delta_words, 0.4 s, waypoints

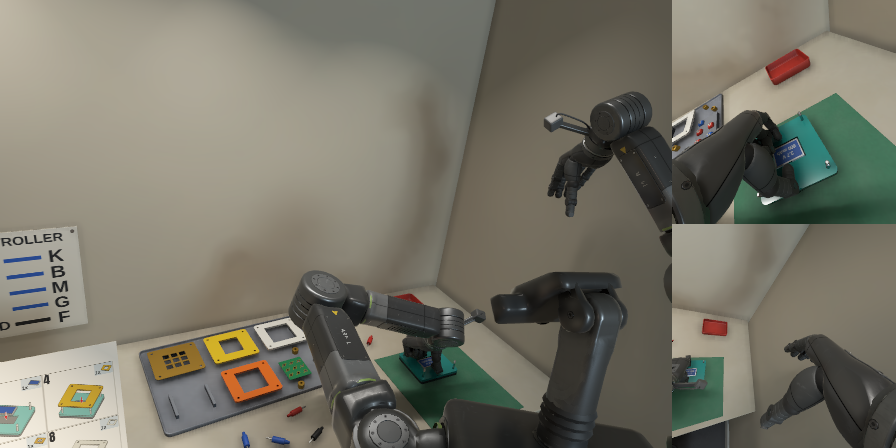R 499 305 945, 0 100 0, 14 0 99, 96, tips 15 -12 123, 21 106 124, 4 106 125, -13 107 122, -28 104 102. L 311 783 997, 21 98 8, 44 -2 -90, 25, tips 16 -19 107, 17 -75 108, 6 -43 71, -10 -40 62, -22 -41 55. Base. Camera 1599, 4 39 92, 99 -10 0

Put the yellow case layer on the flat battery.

R right 0 L up 2 away 1 open 1t500500500i500500500m500500503r500500504l500500502 B500500500
